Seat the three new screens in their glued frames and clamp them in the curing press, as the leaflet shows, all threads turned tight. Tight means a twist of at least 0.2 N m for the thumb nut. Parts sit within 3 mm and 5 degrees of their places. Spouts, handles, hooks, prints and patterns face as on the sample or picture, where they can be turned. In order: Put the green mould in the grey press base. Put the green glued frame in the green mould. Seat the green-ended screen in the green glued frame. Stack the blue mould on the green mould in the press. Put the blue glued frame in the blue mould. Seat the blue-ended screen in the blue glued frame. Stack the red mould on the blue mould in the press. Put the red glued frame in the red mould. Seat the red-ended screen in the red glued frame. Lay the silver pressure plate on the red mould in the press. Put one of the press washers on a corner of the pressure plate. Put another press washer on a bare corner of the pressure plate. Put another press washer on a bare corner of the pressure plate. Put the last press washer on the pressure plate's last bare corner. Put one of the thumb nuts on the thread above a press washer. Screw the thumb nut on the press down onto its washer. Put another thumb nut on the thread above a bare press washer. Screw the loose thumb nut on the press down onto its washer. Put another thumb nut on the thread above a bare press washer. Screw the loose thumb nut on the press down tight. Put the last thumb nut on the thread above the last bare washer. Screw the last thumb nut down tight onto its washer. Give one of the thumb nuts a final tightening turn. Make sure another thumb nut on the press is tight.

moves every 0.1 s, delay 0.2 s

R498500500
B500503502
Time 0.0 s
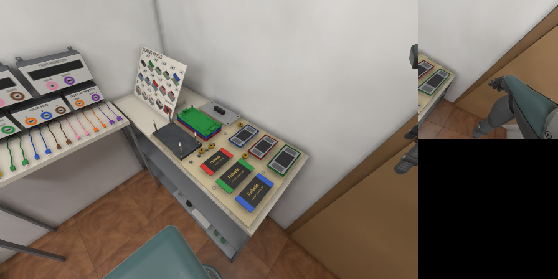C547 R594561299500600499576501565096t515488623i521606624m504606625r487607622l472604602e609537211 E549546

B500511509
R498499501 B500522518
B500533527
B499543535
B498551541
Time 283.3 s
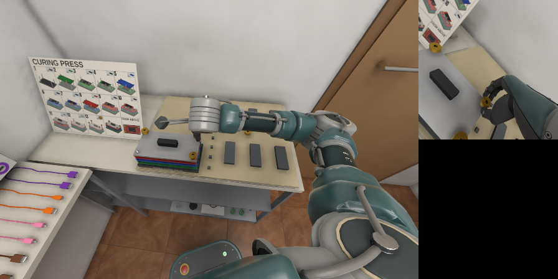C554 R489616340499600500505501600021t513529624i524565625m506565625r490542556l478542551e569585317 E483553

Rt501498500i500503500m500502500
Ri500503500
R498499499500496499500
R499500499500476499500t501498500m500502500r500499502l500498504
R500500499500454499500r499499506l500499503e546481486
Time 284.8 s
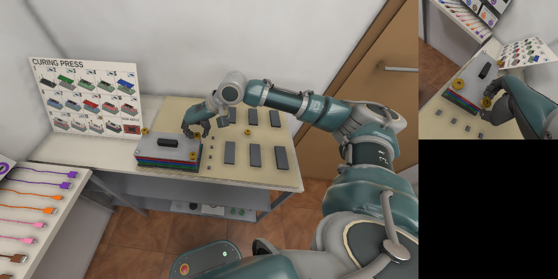C554 R489616341500600500400500495030t514524625i524569625m506569625r490540566l479540559e586573312 E483553

R499499499500444500500
R499499499501442500500t501506500i499497501m500496500e454499523
R499499499501441499500m500495500
R499499499501441499500i500495500m500495500e451491519
R499500499500441499500t500504499i500498499m500498499e452479518
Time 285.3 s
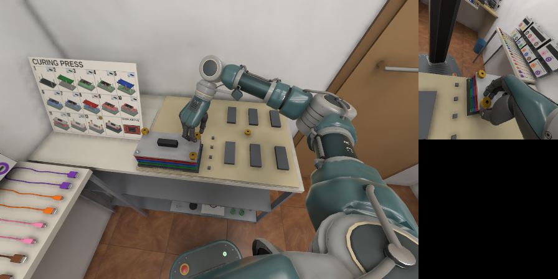C554 R489616341499600500454500411024t515528625i524567626m506566625r490540566l479539559e565574322 E483553

R499500499500455498500t500510497i500496498m500497498r500500498l500500498
R500499499501499499500t500515495i499494498m500495497r500500497l501500497e498493502
R501500498501540499500m500495498e530502493
R502500498500557500500t500515495i498492498m500495498r500500497l501501497
R501500498500559500500t503516495m500494498r500500497e551502482
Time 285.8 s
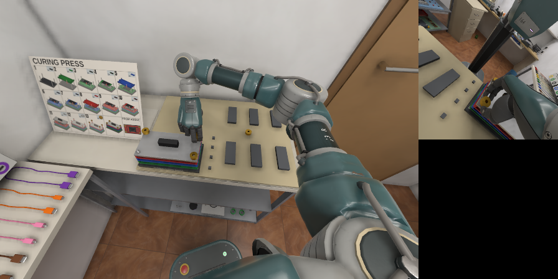C554 R489616341500600500494500400020t515531624i524565625m506564624r490540564l479539557e554568327 E483553

R500499498500560500500l500501498
R500499497500559501500m500493498r500500497l500500498
R499499497500555501500l500500498
R499499497500551501500t504516495r500501497l500501498e534490480
R499499497501547501500l500501498
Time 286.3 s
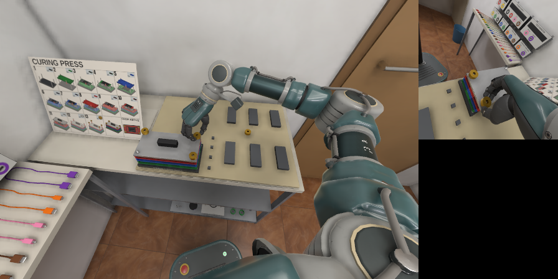C554 R489616341500600499405500468019t514531624i523565625m506565625r490540559l479540553e582569315 E483553

R499499497501543500500t504515496m500494498
R498499497500541500500r500501499l500501499e508507492
R498499497500543501500e502524493
R498499498501545501500t504514496i499493498r500501499e494538495
R498499498501548500500t504513496i499494498m500495498r499501499e482540501
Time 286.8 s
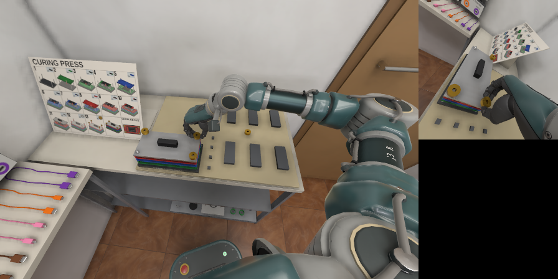C554 R489616340500600499412501547019t514531624i523565625m506565625r490541557l478542551e590570309 E483553

R498499498500554500500t503512496
R497499499501558500500t502507498i499496499m500497499r500501500
R497499499501559500500t500501500i500499500m500499500r501500500
R498498499502541500500t499500500i500501500m500501500e463506517
R498499499501497500500t500499500i500502500m500502500r500499500
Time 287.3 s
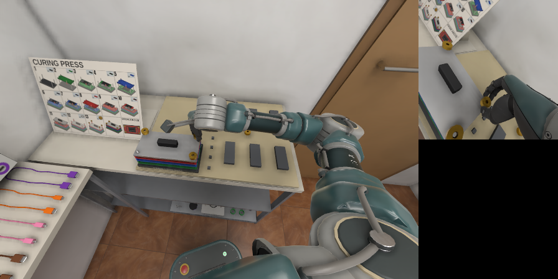C554 R489617340500600499491501600021t515530624i524565625m506565625r490542556l478542551e572587315 E483553

R500499499501459500500t501499500i500503500m500502500
R502499498501445500500t501498500i500503500m500502500
R501498498501444500500m500502500
R499498500500449500500t500497500i500500501m500501500r500500501l500499501
R498498500500453501500i500499500
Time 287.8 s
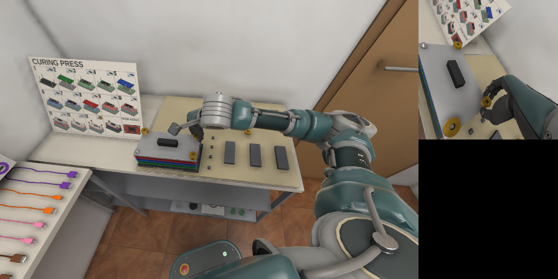C554 R489617340501600499446501584026t515527624i524569625m506568625r490542556l478542551e581581312 E483553

R499499500500454501500r500499502l500499502
R500499500501454501500i500500499l501499504
R500499500501454501500i500501500r500499506l501499503
R499500499500451500500m501501500l500500502
R499500499500448500500r500500503l501498503
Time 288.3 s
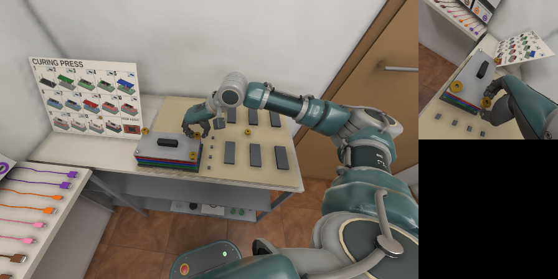C554 R489616341500600500401500512029t515525624i524568625m506569625r490540559l478540554e588575309 E483553

R499499500500445500500r500500502
R499499499500442500500t500502500i500499500m500499500r500500503l500499504
R499499499500441500500t500505500i500496500m500495500l500501502e451496523
R499500499501440499500
R498500499501440499500t500504500i500496500m500495500e452476520
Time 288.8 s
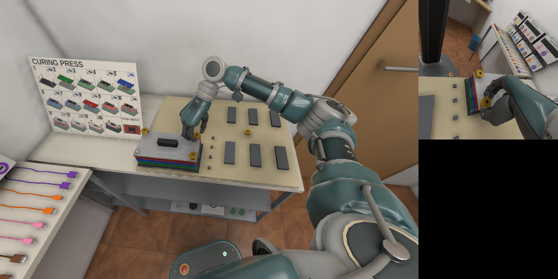C554 R489616341499600500437499422028t515526624i524568625m507569625r490540565l479538559e572577319 E483553

R498500498501442498500t500503499i500500499m500500499e459458518
R500499499501461498500t501510497i499497499m500498499r500500498l500500498e474465511
R501499499500484499500t501516495i499493498m499496498r500500497
Rm499494498l501500497
Rt501516495i499492498m500493498r500500497
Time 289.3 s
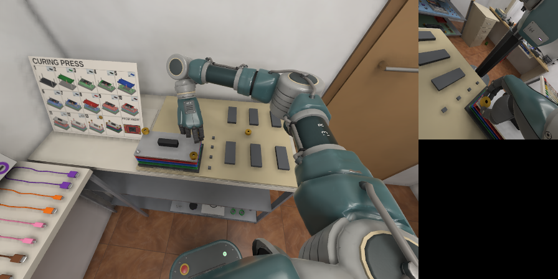C554 R489616341500600500522500402021t515530624i523566625m507565625r490540565l479539558e551564328 E483553

R500499498500502500500r500500497l501501498
R500500498500520500500l500500498e512492499
R501500498501544500500r500500497l500500498
R501500498501557500500l500500498
R501500498500560501500r499500497l500501498
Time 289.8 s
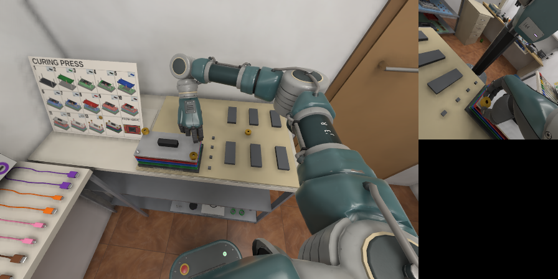C554 R489616341500600500503500400019t514530624i524565625m506564625r491540561l479540555e552562328 E483553

R500500498500560501500e551503480
R500500498500560501500t504515496i499494499r500501498l500501498
R500499498500556501500e544494477
R499499498500551501500
R499500497500548501500t505513496i499494498r499501499l500501499
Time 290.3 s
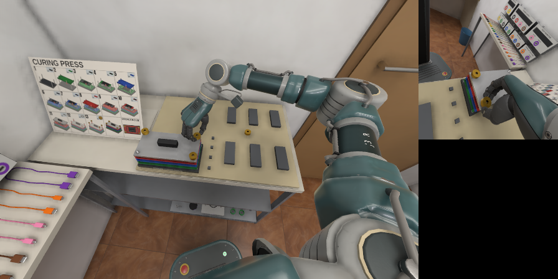C554 R489616341501600500409501460019t513531624i524565625m507565625r490541557l479541552e581562317 E483553

R499500497500544501500t504512497m499494498
R499500497500540501500t504511497i499495498m499495498r499502499
R498500497500539501500
R498499497500540501500t504512497e502519496
R498499498500542500500t504514496i499494499m500494498e496535499
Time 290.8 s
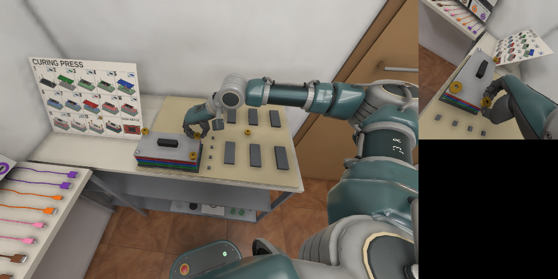C554 R489617341500600500407500537020t514531624i523565625m506565625r490542556l478542551e590559311 E483553

R498499498501546500500i499493499e485540504
R498499498501553500500i499492498
R498499499501558501500t502508498i499496499m500496499
R497499499501560501500t500501500i500500499m500499500
R498499499501538501500t500499500i500501500m500501500
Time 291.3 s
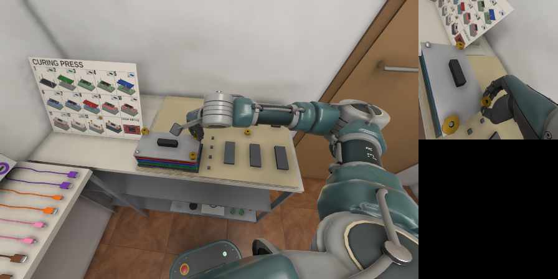C554 R489617340501600499461501592019t515531624i524565625m506565625r490543556l478542551e583573314 E483553

R498499499501492500500t500499500i500502500m500502500
R500499499500457500500t500498499i500503500m500502499e542486483
R502499498500445500500t500498500i500503500m500502500
R500499499501445500500t500498500i500501500m500502500e541478480
R499498500501451501500t500498500m500501500r500500501l500500501
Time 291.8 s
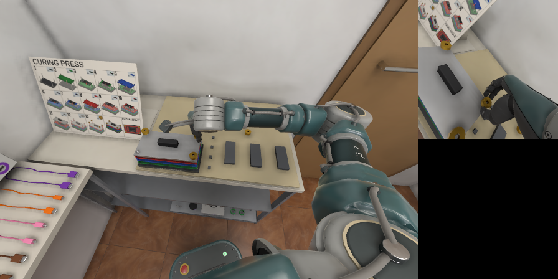C554 R489617340501600499463501593025t515528624i523568625m506567625r490543556l478542551e578576316 E483553

R499498500500456502500r500499501l500499501
R499499499500458501500t500498500r500497503l500499501
R499499500500458501500m501500500r500498506l500499503
R499498500500458501500t501499500i500501500r500500505l501498506
R499499500500456501500r500500503
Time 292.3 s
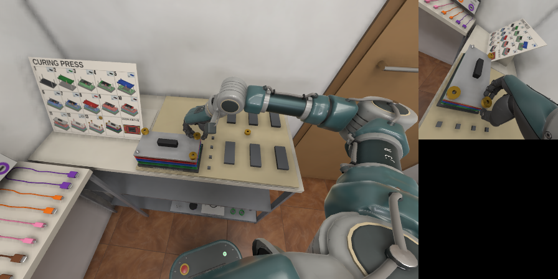C554 R489617340501600500403501524029t514525624i523568625m506569625r490540559l478541552e589568310 E483553

R499499499500452500500r500500502l500500503
R499499499500449500500r500500502l500500502
R499499499501445500500r500500502e460504522
R499500499501442500500t500503500i500497500m500497500r500500503l501499502
R499500499500441499500t500504500i500496500m500496500e450497521
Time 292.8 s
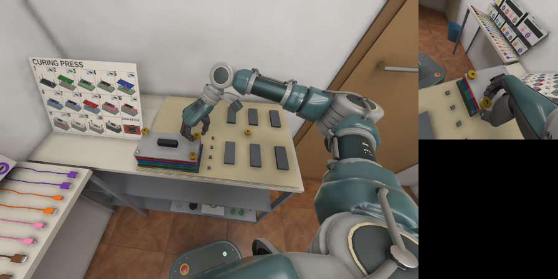C554 R489616341500600500422500438030t515525624i524569625m506569625r490540564l478539558e575571319 E483553

R499499499500441499500
R499499499501441499500t500503500i500496500m500497500e452478517
R499500499501450499500i500499500m500499500e463466513
R500499499501472498500t500509498i499497499m500497499r500500497l500501498
Rt501515496i499493498m499494498l501500497
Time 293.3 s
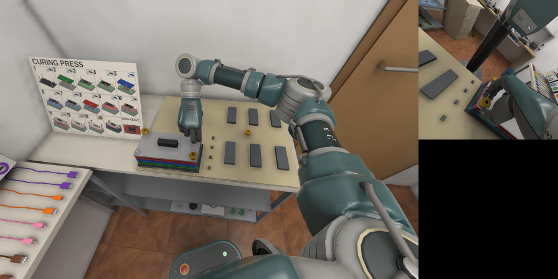C554 R488616341499600500508500400023t515528624i524566625m506565625r490540566l479539560e555567327 E483553

Rr500500497l501501497
Ri499493498m500493498r500500497l501501497
R500499499500509500500t502520493i499490497m500490496r500500497
R500499498500532500500t503526490i498487496m500488495r500500497l500500498e522501496
R500499498500551500500t503527490r500501497l500500498
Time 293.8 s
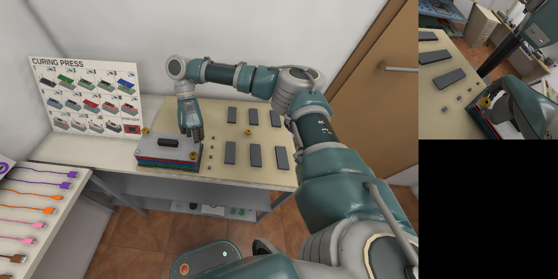C554 R489616341500600500518500402020t515530624i523565625m506563625r490540561l479540555e551561328 E483553

R500498498500558501500i498487496m500488495l500500498
R499498498501560501500t504526490r500501497l500501498e552500482
R499499498500560501500t505525491i499488496l500501498
R499498498500558501500t505523492i498489497m499489496r500501498
R499498498500553501500t505522493i498490497l500501499e538491479
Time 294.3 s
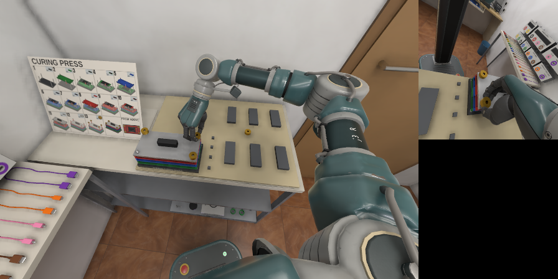C554 R489616341501600500432501426019t513530624i524563625m506563625r490541558l478541553e569562323 E483553

R499499498500549501500t505521493i498491497m499490496r500501499
R499499498500544501500t505519494m500491496r500501499e522484486
R499498498500540501500t504518494
R498498498501538500500
R498499498501538500500i498491497
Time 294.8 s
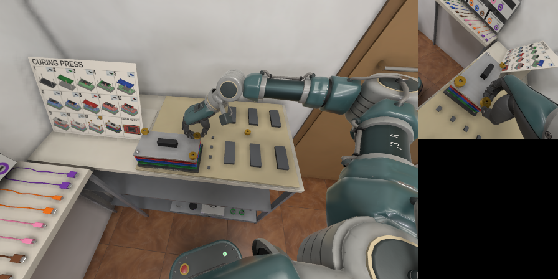C554 R489616341500600499401500516019t514530624i524564625m506563625r490543556l478542551e589555312 E483553

R498499498501539501500t504519494
R499498498501540501500t504521493i498490497
R499498498500546500500m500490496e485555504
R498498499500552500500
R500499499500562501500t502510497i500496498m500495498
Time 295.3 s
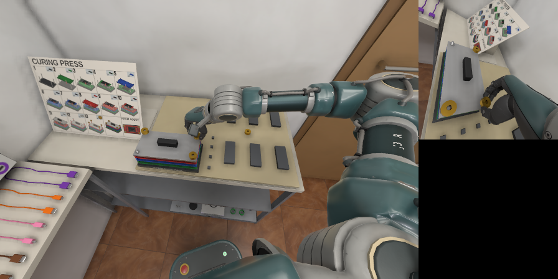C554 R489616341500600500431500572019t515530624i523564625m506563625r490543556l478542551e588556313 E483553

R499498499502561500500t499500500i500501500m499500500
R498498499502529499500t500499500i500501500m500501500
R499498499501482499500t500499500i500502500m500502500
R501499499500453500500t501499500i500503500m500502500e544484481
R501499499500446500500t500498499i500504500m500503499
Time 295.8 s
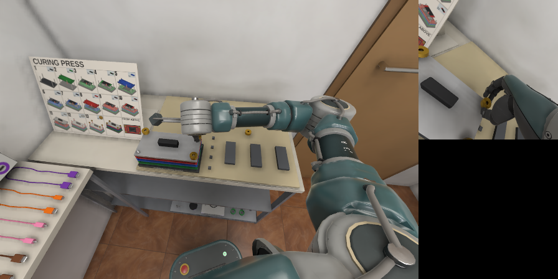C554 R489617340501600500489500599023t514527624i524565625m506566625r490543556l478542551e575574318 E483553

R499499499500447500500t500498500i500502500m500502500e534482481
R497499499501452501500t500498500m500502500r500500501
R498499500501456501500r500497503l500500503
R499499499500458501500t500499500r500498506l501498505
R499499499500459501500m501501500r500499504l500499503
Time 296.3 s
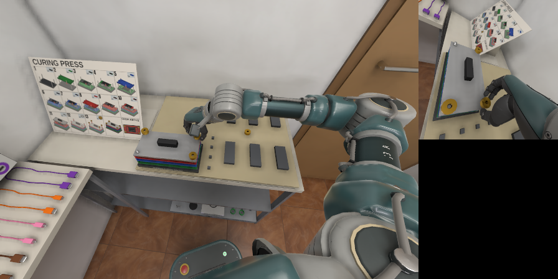C554 R489617341501600500414501551029t515525624i524569625m506568625r490542557l478542552e590566311 E483553

R499499500500459500500i500501500r500500503l501498504
R499499500500456500500r500500502
R499500499500453500500l501499503
R499500498501450500500r500500502l500500502
R499499498501445500500r500500502l500500502
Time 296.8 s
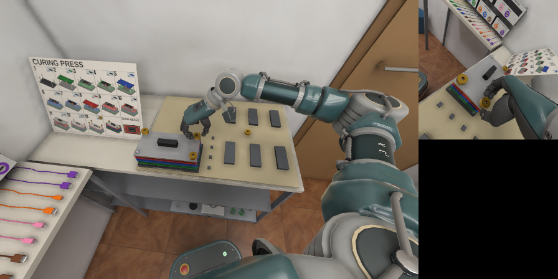C554 R489616341500600500402500482030t514525624i524569625m507569625r490540563l479539557e586567313 E483553

R499500498500442500500t501503500i500497500m500496500r500500503
R498500498500441499500t501504500e450497521
R499499499501441499500i500496500m500495500
R499499499501441499500t500498500i500496500m500495500e451483516
R500500498500450498500e461474512
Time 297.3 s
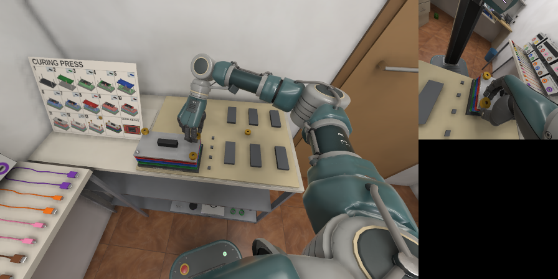C554 R488616341499600500476500403024t515527624i524567625m507565625r490540566l479539560e560569325 E483553

R500499499501472498500i500496500
Rt500508499m500497499r500500499l500500499
Rt501519496i499493498m499493497r500500497l500500497
Rt503527491i498488495m499489494l501500497
R500500499500509500500t504526491i498488495m499488494r500500497
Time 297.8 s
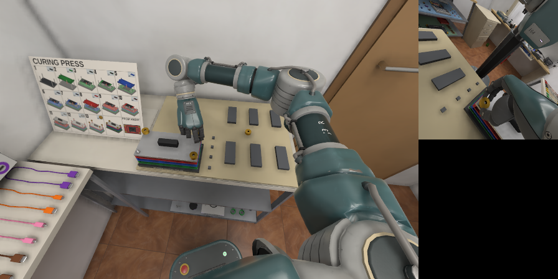C554 R489616340500600500523500403021t515527624i524564626m507562625r490540566l479539559e550562329 E483553

R500500499500532500500t504525491i498486495m500486494r500500497l501501497e522501496
R501499499500547500500i498486496m500487495
R501499499500543500500i498487496m500488495r500500497l500500498
R501499498500534500500t505522492i497488496m499489495r500500497l500500498
R501500498500531500500t506520494i497489497m499490496l500500498e527499491
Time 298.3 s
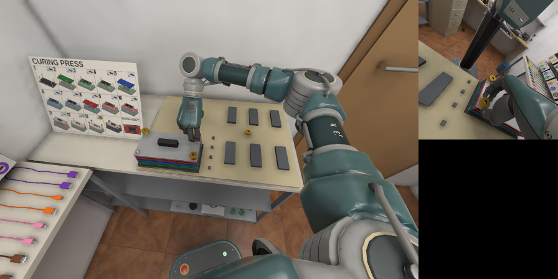C554 R488616341500600500470500405018t513530624i525563625m506561625r491540560l479540554e561563326 E483553

R501500498500530500500t506518494i498490497r500501498l500501498
R500499498500530500500t505518495m500491497r499501498
R500500498500530500500t505517495i499491497m501492497l500501499
R500500498500530500500t504516495m501493497r499501499l500501499
R500500498500530500500t504515496i498492498
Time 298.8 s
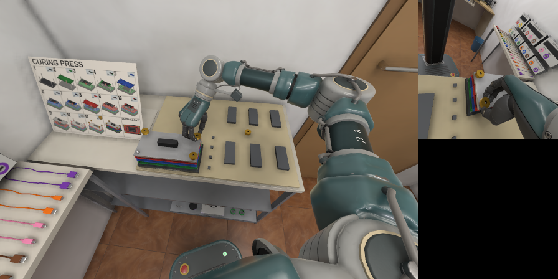C554 R488616341500600500428500431018t514529624i524563625m505561625r490541557l479541552e572563322 E483553

R500500497500531500500r500502499e522493488
R500500497500531500500t505514496
R500499497500530500500m500493497
R500500497500530501500i499493497
R500500497500530501500
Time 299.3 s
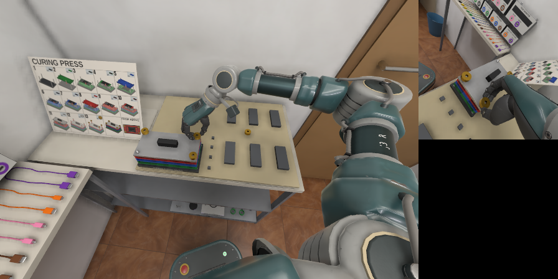C554 R488616341500600500401500484019t513529624i524563626m506561625r490543556l478542551e585560314 E483553

R500499497500530500500
R499500497500530500500t506516496i498491498m499491497
R499500497500530500500t506518494i498490497m499490495
R499499497500530501500t507519494
R499499498500530501500m500490496e499500501
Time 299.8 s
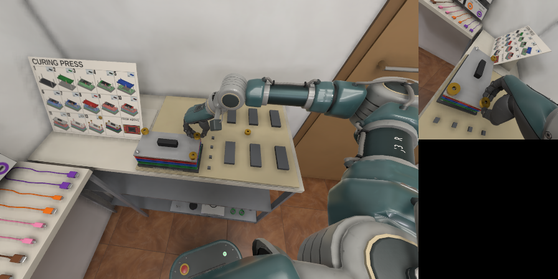C554 R489616341500600500406500533019t513529624i524563625m506562625r490543556l478542551e590558312 E483553

R499499498500531500500
R499499498500527500500
R499499499500519500500m499488495
R500500499500492500500
hold
